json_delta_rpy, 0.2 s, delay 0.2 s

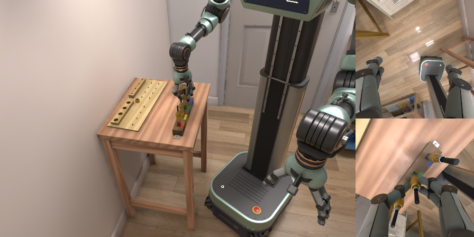R 236 -318 111, -3 1 -100, -94 33 3, 16, tips 0 -17 146, 12 16 147, -12 16 147. L 524 335 253, 0 0 -100, 0 -100 0, 126, tips 0 75 145, 12 -74 147, -12 -74 147. Base. Camera 972 410 850, -52 -56 -65, -69 72 -6

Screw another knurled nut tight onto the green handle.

{"right": {"position": {"x": -0.1, "y": -0.8, "z": -0.2}, "rotation": {"roll": -0.1, "pitch": 0.0, "yaw": -24.2}, "grip": 0.00, "thumb": {"thumb_x": 0.0, "thumb_y": 19.8, "thumb_z": -8.6}, "index": {"index_x": 0.0, "index_y": -14.4, "index_z": -5.8}, "middle": {"middle_x": 0.0, "middle_y": -8.6, "middle_z": -5.3}}}
